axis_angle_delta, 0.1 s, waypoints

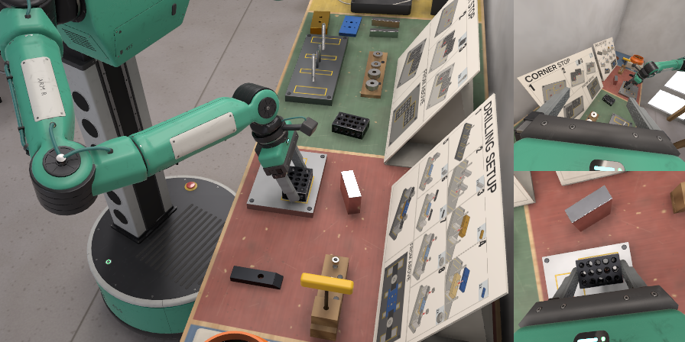R 595 -87 35, 35 14 -93, 37 -93 0, 76. L 467 434 332, 66 -68 -33, -71 -70 2, 110. Base. Camera 1074 -786 886, -46 55 -69, 80 59 -7

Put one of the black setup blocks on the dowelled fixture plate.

right position: 0.0 0.0 -0.1; rotation: -0.63 0.77 -0.10 0.5; gripper: 9.0
left position: 0.0 0.0 0.0
base: 0.0 0.1 0.0
